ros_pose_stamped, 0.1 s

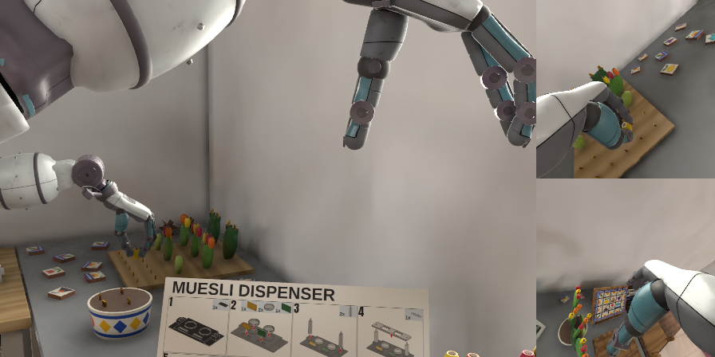R 696 -652 561, 8 -6 -99, 80 -59 10, 119, tips 21 -14 152, 30 130 154, 6 130 155. L 572 492 87, 0 2 -100, -99 13 0, 9, tips 22 -43 153, 34 -74 155, 9 -71 155. Camera 363 -1115 629, 34 92 -21, 94 -35 1
right_pose: {position: {x: 0.6960, y: -0.6516, z: 0.5607}, orientation: {x: 0.893, y: 0.448, z: 0.023, w: 0.047}}
right_gripper: {position: 0.1190}
right_thumb: {thumb_x: 0.0213, thumb_y: -0.0136, thumb_z: 0.1519}
right_index: {index_x: 0.0299, index_y: 0.1296, index_z: 0.1536}
right_middle: {middle_x: 0.0057, middle_y: 0.1303, middle_z: 0.1545}
left_pose: {position: {x: 0.5716, y: 0.4919, z: 0.0873}, orientation: {x: -0.661, y: 0.750, z: 0.007, w: 0.005}}
left_gripper: {position: 0.0091}
left_thumb: {thumb_x: 0.0217, thumb_y: -0.0430, thumb_z: 0.1531}
left_index: {index_x: 0.0336, index_y: -0.0739, index_z: 0.1548}
left_middle: {middle_x: 0.0090, middle_y: -0.0710, middle_z: 0.1545}

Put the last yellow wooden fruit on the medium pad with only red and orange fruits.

right_pose: {position: {x: 0.6966, y: -0.6514, z: 0.5600}, orientation: {x: 0.893, y: 0.448, z: 0.023, w: 0.046}}
right_thumb: {thumb_x: 0.0212, thumb_y: -0.0135, thumb_z: 0.1519}
right_index: {index_x: 0.0300, index_y: 0.1295, index_z: 0.1536}
right_middle: {middle_x: 0.0057, middle_y: 0.1302, middle_z: 0.1545}
left_pose: {position: {x: 0.6067, y: 0.5053, z: 0.1257}, orientation: {x: -0.638, y: 0.770, z: 0.012, w: 0.006}}
left_gripper: {position: 0.0000}
left_thumb: {thumb_x: 0.0216, thumb_y: -0.0488, thumb_z: 0.1523}
left_index: {index_x: 0.0333, index_y: -0.0715, index_z: 0.1541}
left_middle: {middle_x: 0.0092, middle_y: -0.0693, middle_z: 0.1540}
